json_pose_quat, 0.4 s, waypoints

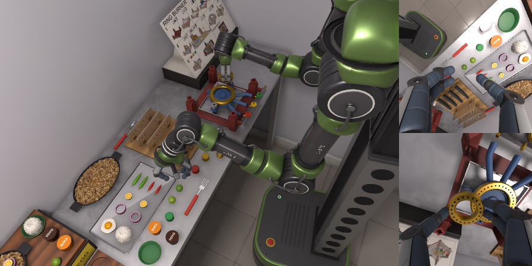R 491 -304 979, 1 -1 -100, -27 96 -1, 60, tips 0 -38 145, 12 39 147, -12 38 147. L 503 283 1073, 0 0 -100, 84 55 0, 39, tips 0 28 145, 12 -28 146, -12 -27 147. Base. Camera 180 736 2011, 25 -54 -80, -95 -31 -9
{"right": {"position": [0.491, -0.304, 0.979], "rotation": [0.006, -0.137, 0.991, -0.005], "gripper": 0.060, "thumb": [0.000, -0.038, 0.145], "index": [0.012, 0.039, 0.147], "middle": [-0.012, 0.038, 0.147]}, "left": {"position": [0.503, 0.283, 1.073], "rotation": [0.000, 0.475, 0.880, 0.002], "gripper": 0.039, "thumb": [0.000, 0.028, 0.145], "index": [0.012, -0.028, 0.146], "middle": [-0.012, -0.027, 0.147]}, "base": [0.000, 0.000, 0.000]}

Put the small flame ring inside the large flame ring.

{"right": {"position": [0.494, -0.231, 0.955], "rotation": [0.008, -0.137, 0.990, -0.001], "gripper": 0.045, "thumb": [0.000, -0.022, 0.142], "index": [0.012, 0.026, 0.145], "middle": [-0.012, 0.025, 0.145]}, "left": {"position": [0.502, 0.284, 1.073], "index": [0.012, -0.027, 0.147], "middle": [-0.012, -0.028, 0.147]}}
